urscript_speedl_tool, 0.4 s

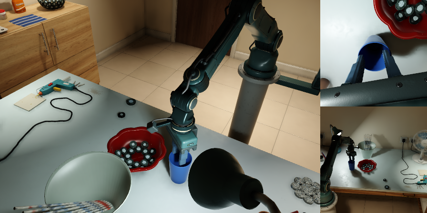R 68 605 511, 0 100 0, -37 0 93, 38. Camera 1472, 1 63 78, 100 -1 0

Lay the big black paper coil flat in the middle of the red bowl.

speedl(in_tool([0.010, 0.132, -0.035, 0.01, 0.04, 0.00]), a=5)
rq_move(125)
